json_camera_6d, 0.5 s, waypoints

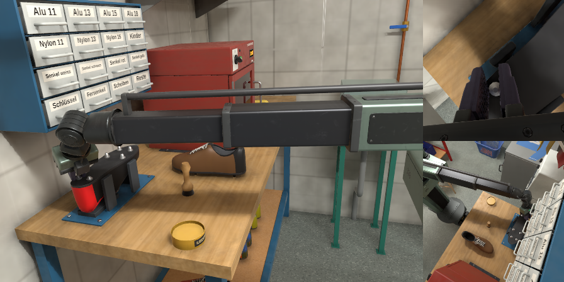R -363 81 868, -30 59 75, 77 -30 55, 16. Base. Camera 474, -6 -94 -34
{"arm": {"position": [-0.363, 0.081, 0.868], "rotation": [-0.556, -0.745, 0.368, 0.775, -0.305, 0.554], "gripper": 0.016}, "base": [0.000, 0.000, 0.000]}

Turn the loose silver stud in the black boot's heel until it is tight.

{"arm": {"position": [-0.363, 0.080, 0.870], "rotation": [-0.403, -0.788, 0.466, 0.900, -0.248, 0.359], "gripper": 0.000}, "base": [0.000, 0.000, 0.000]}
